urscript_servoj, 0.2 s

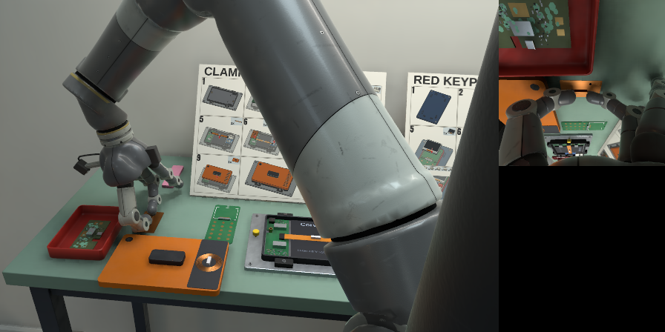R joints -14 39 9 87 -39 76 37, 618 151 10, -8 -23 -97, 89 -46 4, 16, tips 0 -22 158, 30 120 161, 0 17 160, -30 116 164. Torso joints 666. Base. Camera -76 219 476, 82 -33 -46, -37 -93 2
servoj([-0.2508, 0.6890, 0.1510, 1.5124, -0.6893, 1.3284, 0.6482])
rq_move(228)
set_thumb([0.000, -0.022, 0.158])
set_index([0.030, 0.120, 0.161])
set_middle([0.000, 0.017, 0.160])
set_ring([-0.030, 0.116, 0.164])
set_torso([0.666])
set_base([0.000, 0.000, 0.0000])

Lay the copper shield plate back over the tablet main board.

servoj([-0.2512, 0.6854, 0.1508, 1.5117, -0.6901, 1.3327, 0.6458])
rq_move(253)
set_thumb([0.000, -0.014, 0.154])
set_index([0.030, 0.112, 0.167])
set_middle([0.000, 0.006, 0.154])
set_ring([-0.030, 0.111, 0.168])
set_base([0.000, 0.000, -0.0004])
